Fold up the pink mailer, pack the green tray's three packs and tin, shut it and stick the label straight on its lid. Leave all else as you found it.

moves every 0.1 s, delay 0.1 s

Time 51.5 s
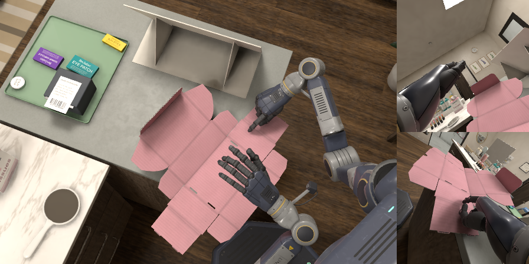C570 R550803378482598489416479450000t533578594i529612620m506540564r490537558l478537554e603782334 L520754324433548556537588469000t548411590i529378616m505445609r486429617l469427604e517791236

Ri496467506 Lt488505502i500509503m500504472l507519461
Lt497503501m500499493l503500482
Lt499502501m500500498r500499494
L492501503497503498500l500499497
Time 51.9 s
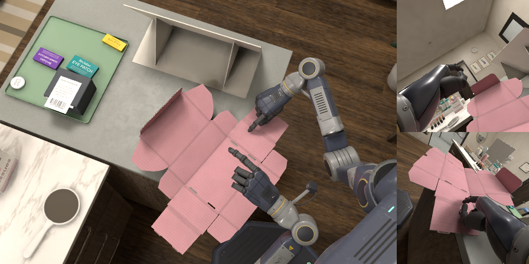C570 R550803378482598489416479450000t533578594i529612620m506540564r490537558l478537554e603782334 L520754323433548556537588469000t533420594i529390621m505460565r490463563l478463557e517791236

L477503506491507496500t500502500
Ri497468506 L466504507488511495500
L464504508487513495500
L464503508487513494500
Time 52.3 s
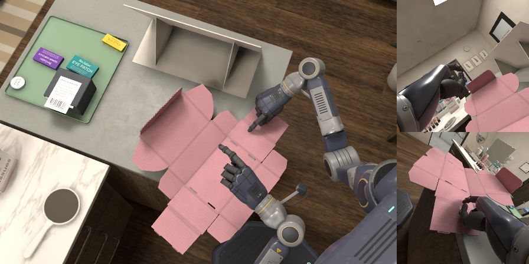C570 R550803378482598489416479450000t533578594i529612620m506540564r490537558l478537554e603782334 L510756326443560556537580453000t533422595i529390621m505460564r490462559l478462555e518791227

L463502509488512494500
L462501510488512495500
L462501511488513495500
L462501511488513494500
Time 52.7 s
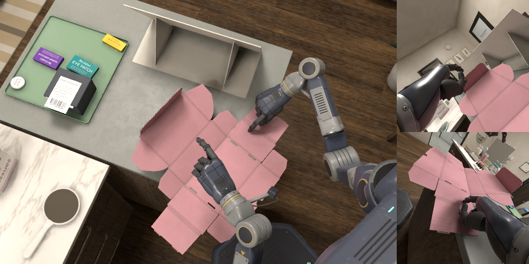C570 R550803378482598489416480450000t533578594i529612620m506540564r490537558l478537554e603782334 L494757330458574552533566432000t533422595i529390621m505460564r490462559l478462555e518791231

L462501512487513494500
Ri496468507 L462502513487513495500
L461502513488513495500
L461501513488512494500
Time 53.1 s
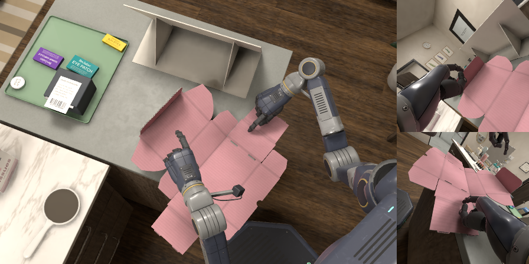C570 R550803379483598489416480450000t533578594i529612620m506540564r490537558l478537554e603782334 L478759334474586543522549416000t533422595i529390621m505460564r490462559l478462555e508788249

L461501514487512494500
Ri496468506 L461501515487513495500
L461502516487513495500
L462502516488512494500
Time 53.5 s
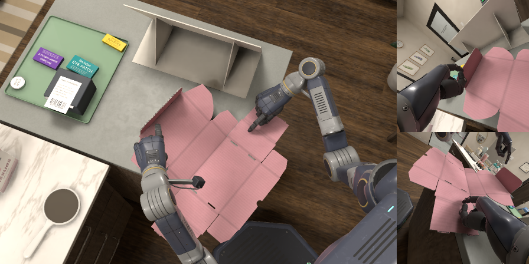C570 R550803379482598489416479450000t533578594i529612621m506540564r490537558l478537554e603782334 L461760340489595529508530405000t533422595i529390621m505460564r490462559l478462555e490777264

Ri496467506 L463503516488512494500
L467511514489511496500
L475523511491510498500
L483534508493509499500
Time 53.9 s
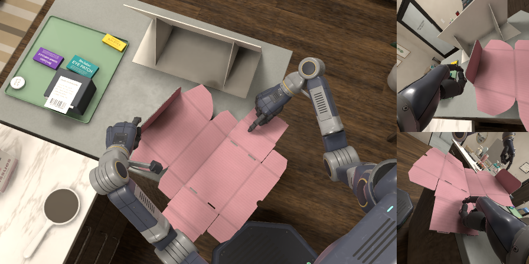C570 R550803379482598489416479450000t533578594i529612621m506540564r490537558l478537554e603782334 L446763346500599512492512401000t533422595i529390621m505460564r490462559l478462555e478765271

L491542505495507500500
Ri495467506 L499538500497508501500
L506526495499511501500
Ri495466505 L509507491500513497500
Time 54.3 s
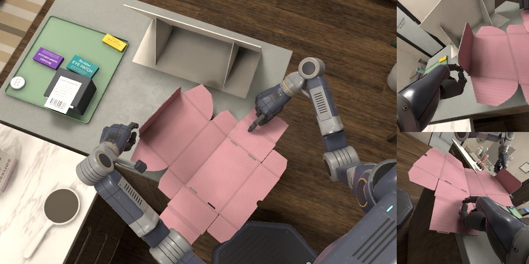C570 R550803378482598489416479450000t533578594i529612621m506540564r490537558l478537554e603782334 L443779346502600506479506402000t533422595i529390621m505460564r490462559l478462555e478766269

L511489489501513492500
L511479489501513489500i500501501
L512479490501514487500
L512483490502513486500i501502501
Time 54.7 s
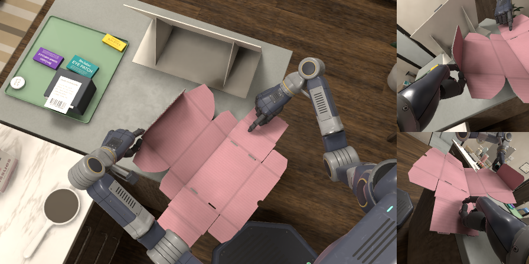C570 R550803378482598489416479450000t533578594i529611621m506540564r490537558l478537554e603782334 L448774341515599506461511409000t533422595i528389621m505460564r490462559l478462555e474762271

L513486491502512486500
L513489491502511486500i501501501
Ri496467506 L515492492503511485500
Ri496468506 L517495492504511485500
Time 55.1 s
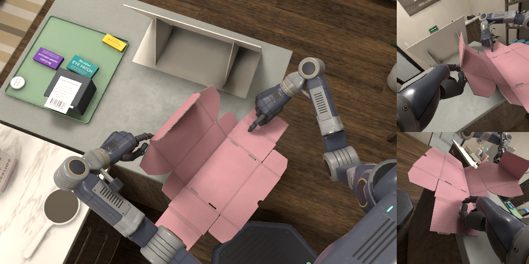C570 R550803378482598489416479450000t533578594i529611621m506540564r490537558l478537554e603782334 L454768337537593505449524417000t533422595i529390622m505460564r490462559l478462555e473758272

L520498492504510484500i501500500e500503496
L523505491501508487500i501501500e500510488
Ri496467506 L526516489497507493500i501500499e502516485
L522517492496505497500i500499499e504514488
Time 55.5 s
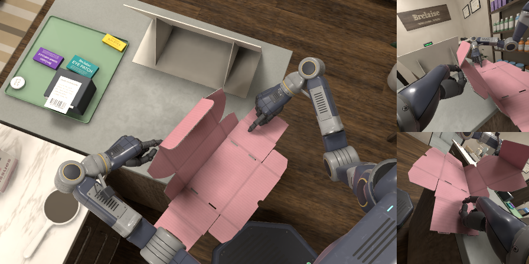C570 R550803378482598489416479450000t533578594i529612621m506540564r490537558l478537554e603782334 L463768332555583501445538426000t533422594i529391622m505460564r490462559l478462555e473762268

L511509497
L503502500499501500500i499499500
L501500501
hold
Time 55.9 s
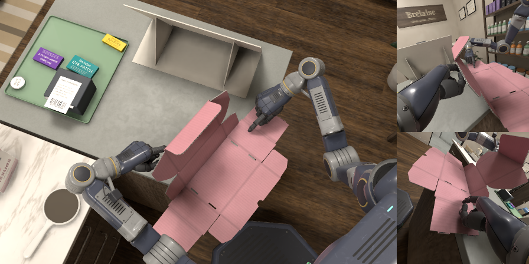C570 R550803378482598489416479450000t533578594i529612621m506540564r490537558l478537554e603782334 L468772330556583497442536427000t533422594i528390621m505460564r490462559l478462555e474764267

L506508498498500503500e500506493
L515523493493500508500i501500500e502515481
R502514500 L521534489493499512500e504521472
L522537488497498514500e510524469
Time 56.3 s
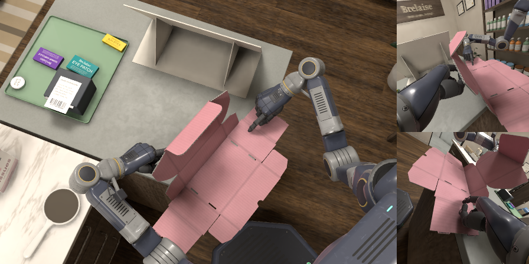C570 R550803378482598489416479450000t533578594i529612621m506540564r490537558l478537554e603783334 L471779328549587491440527425000t533422594i528390621m505460564r490462559l478462555e475770259

L521529488502497515500e518525472
L519515489507497515500
L518504489510496515500
L517500489511496515500t500500501
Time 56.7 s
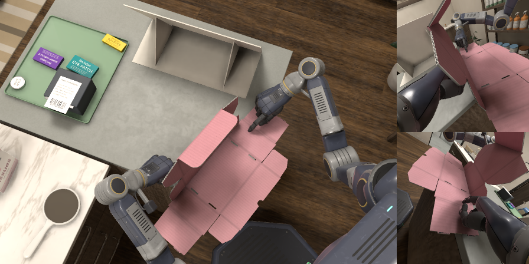C570 R550803378483598489416479450000t533578594i529611621m506540564r490537558l478537554e603782334 L479789323529596499439518423000t533422594i529390621m505460564r490462559l478462555e484780248

L518500488512496514500
L519502487512495513500
L521506486512495512500
L522510485511496512500
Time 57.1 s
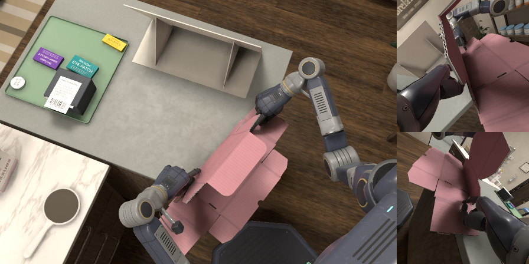C570 R550803378482598489416479450000t533578594i529611621m506540564r490537558l478537554e603782334 L486789318509598518441520422000t532422595i529390622m505460564r490462559l478462555e500788238

L519513485509497511500
L516514488506499508500
L513516490503500506500
L512520492501500504500
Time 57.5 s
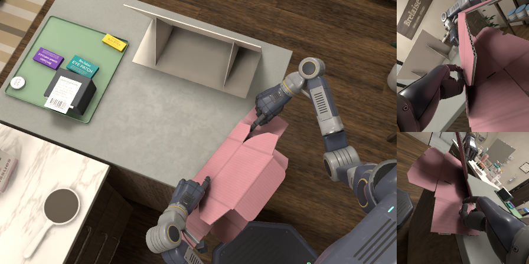C570 R550803378482598489416479450000t533578594i529611621m506540564r490537558l478537554e603782334 L492792312494595532442522422000t531419592i526388621m505460564r490462559l478462555e519791230

L510521495t503504504i503503501
L508520498t503507507i506505502
Lt504509509i507507502
Lt504510511i509508503
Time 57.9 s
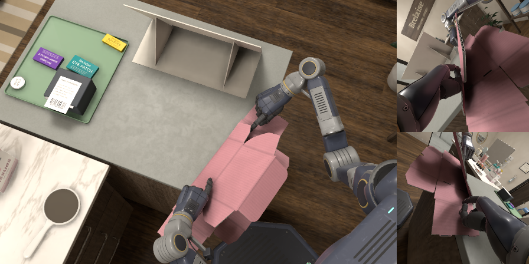C570 R550803378482598489416479450000t533578594i529610621m506540564r490537558l478537554e603782334 L493794310492593535444525421000t529414584i523384619m505460564r490462559l478462555e524791228

L502508506492504502500t505511512i509509503
L492493517487505502500t505512514i510509503
L480483525485502501500t506510512i510509503
L469480525488497498500t503507509i506508503
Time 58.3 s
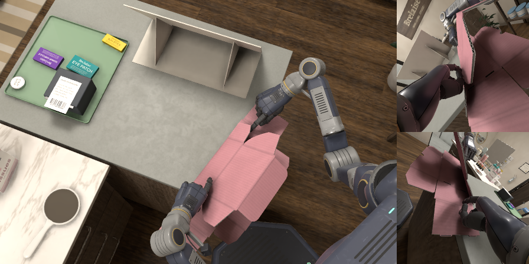C570 R550803378482598489416479450000t533578594i528610621m506540564r490537558l478537554e603783334 L491791314494597525442517420000t533423594i531390621m505460564r490462559l478462555e506790235

L463482519492494496500t500499500i502507502
L459488513494493494500t498498498i498500500
L457493506496492494500t497497496i495496499
L456498498497492494500t498497497i495494499
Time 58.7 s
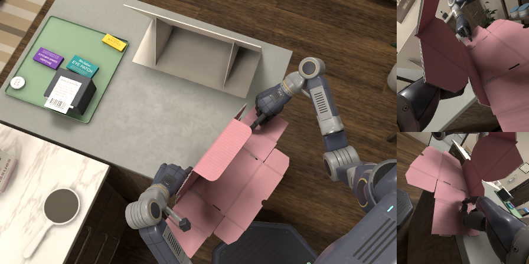C570 R550803378482598489416479450000t533578594i529610621m506540564r490537558l478537554e603782334 L474785321500599512450511414000t534424597i533396623m505460564r490462559l478462555e488783244

R501510499 L459501487498493495500i497496499
R500501498i495469505 L464502474500494498500
R499493496e503500500 L469503465501495500500
R500487496i496473503e505498503 L472503461502496500500
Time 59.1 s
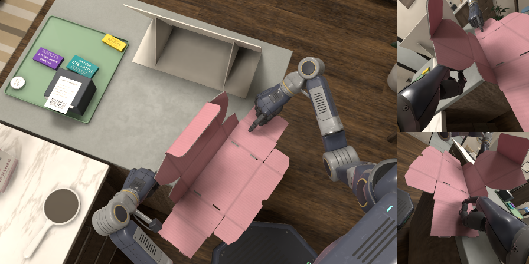C570 R549801378484598490415481450000t533578594i528601624m506540564r490537558l478537554e604782334 L457785313505599511460512409000t532422594i529390621m505460564r490462559l478462555e484782241

R502486502502503499500e507496505 L483504459503497502500
R504487511498506506500i501504500e508495506 L499505456504498505500
R506488517496507510500i503522497 L513505455506499508500
R506490519495508512500i504525496 L523506457506500510500
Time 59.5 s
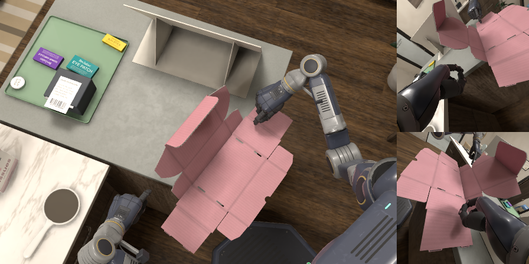C570 R550795381480597489413477456000t533577595i525585626m506540564r490537558l478537554e606781337 L451787295500599517463516408000t532422594i529390621m505460564r490462559l478462555e494787233

R504493515495506510500i503520496 L522505468504500508500
R502497507 L511503486502500504500
R501499501500501501500i501504499 L502502497
Ri500501499
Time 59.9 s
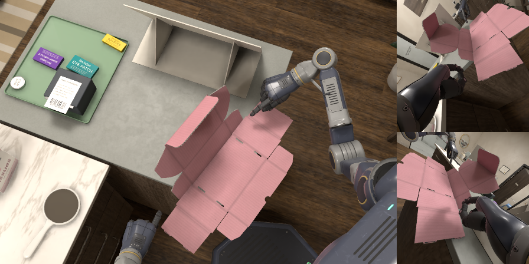C570 R551793386468594486414465463000t533578594i529609622m506540564r490537558l478537554e607780338 L458789285490597523462518409000t532422594i529390621m505460564r490462559l478462555e505790231

R500500499
hold
hold
L502499498
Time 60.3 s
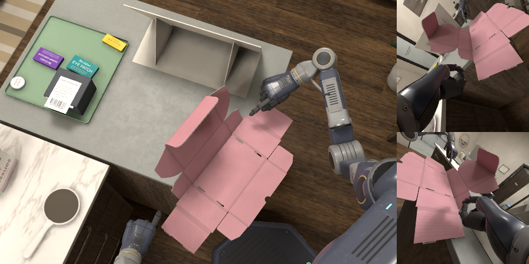C570 R550793386468594486414465463000t533578594i529610621m506540564r490537558l478537554e607780338 L457789285491597522462517409000t532422594i529390621m505460564r490462559l478462555e504790231

hold
L501500498
hold
hold
hold
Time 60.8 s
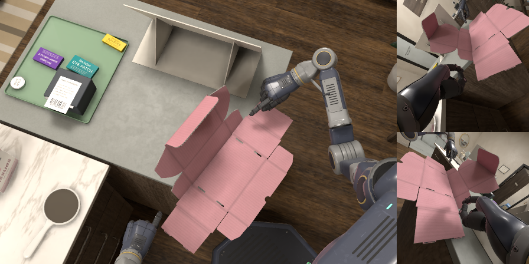C570 R550793386468594487414466463000t533578594i529610621m506540564r490537558l478537554e607780338 L458789284491597522462517409000t532422594i529390621m505460564r490462559l478462555e505790231

B493500500
B480500500
B464500500
B453500500
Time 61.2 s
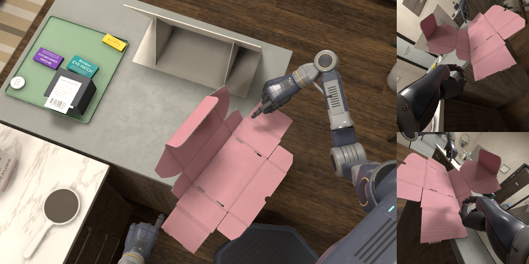C570 R555793380469594486414466463000t533578594i529610621m506540564r490537558l478537554e612780331 L462789279491597522462517409000t532422594i529390621m505460564r490462559l478462555e510790225

B447500500
B449500500
B457500500
B471500500
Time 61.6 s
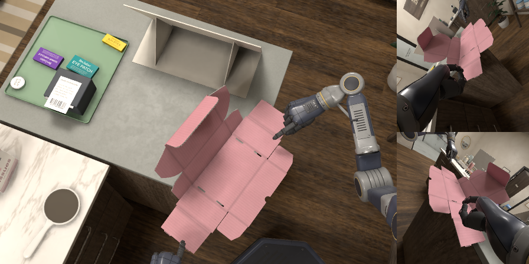C570 R570792362468594487414465463000t533578594i529610621m506540564r490537558l478537554e626780315 L478788260490597523462518409000t532422594i529390621m505460564r490462559l478462555e524790208

B488500500
hold
hold
hold
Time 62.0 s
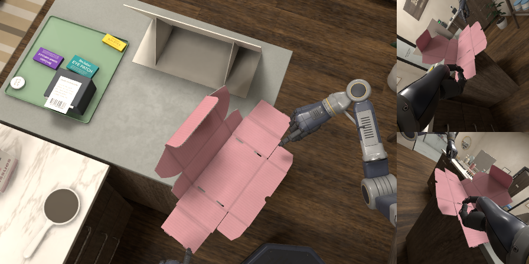C570 R571793361468594486414466463000t533578594i529610621m506540564r490537558l478537554e628780313 L478789260491597522462517409000t532422594i529390621m505460564r490462559l478462555e526790206

hold
hold
hold
hold
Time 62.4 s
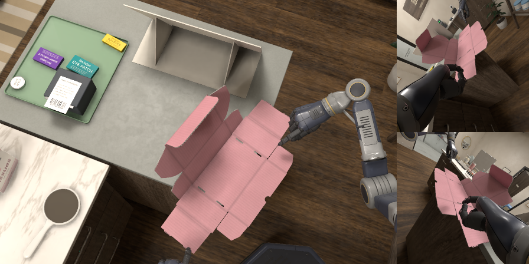C570 R572792360468594487414465463000t533578594i529610621m506540564r490537558l478537554e628780312 L479789259491597523462517409000t532422594i529390621m505460564r490462559l478462555e526790206

hold
R500500499
R501499499
R501495499e500495501 L501495498e500496500
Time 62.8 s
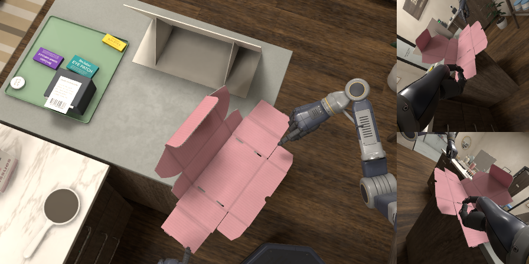C570 R571793360468594486414466463000t533578594i529610621m506540564r490537558l478537554e628780312 L479789259491597522462517409000t532422594i529390621m505460564r490462559l478462555e526790206

R501488499e500489501 L501489499e500489500
R500485499e500485500 L500485499e500485500
R500488499e500488500 L500488499e500488500
hold
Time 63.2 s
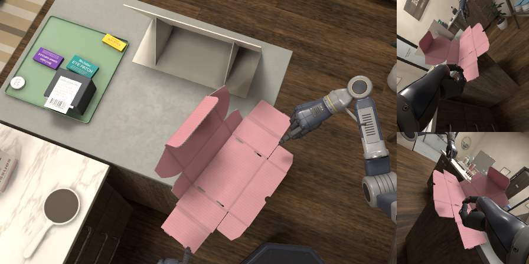C570 R571787360468594487414466463000t533578594i529610621m506540564r490537558l478537554e628775312 L479784259491597522462517409000t532422594i529390621m505460564r490462559l478462555e526785206

hold
hold
hold
R489504514501506498500 L516507503500494497500
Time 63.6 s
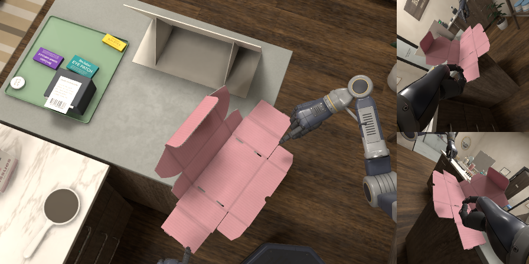C570 R571788360468594486414466463000t533578594i529610621m506540564r490537558l478537554e628775312 L479784259491597522462517409000t532422594i529390621m505460564r490462559l478462555e526785206

R477509529501512497500 L531515506500488494500
R473511534501514497500 L537518508500485493500
R472510534501515496500 L537518508500485493500
R471510533501515496500 L538518508501486493500
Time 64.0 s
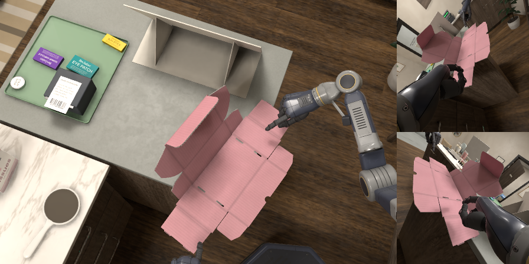C570 R560792375472596493406471480000t533578594i529610621m506540564r490537558l478537554e623771318 L494791263496598521483520403000t532422594i529390621m505460564r490462559l478462555e548786205

R471510532502514497500 L535517508501486494500
R474513528502513497500 L526518507500490496500
R478516522502511497500 L515520507500495498500
R487518509501507498500 L505519507
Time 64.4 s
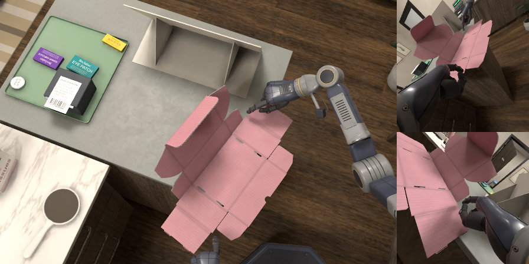C570 R549798387476597499403476498000t533578594i529610621m506540564r490537558l478537554e617767323 L505799266499598521499521402000t532422594i529390621m505460564r490462559l478462555e567781202

R496519496501504500500 L498515507
R505513489501503501500 L493508506500502500500
R510503488501503500500 L491502507500503500500
R507500488500503500500 L494500507500503500500
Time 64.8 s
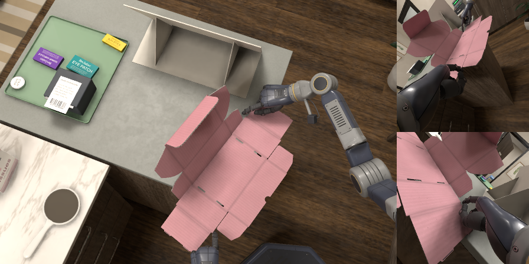C570 R550803385476597501403476503000t533578594i529611621m506540564r490537558l478537554e619771318 L503804270500598520497520402000t532422594i529390621m505460564r490462559l478462555e563782202

R501500490 L499500506
R499500494 L501500503
hold
Ri501499501
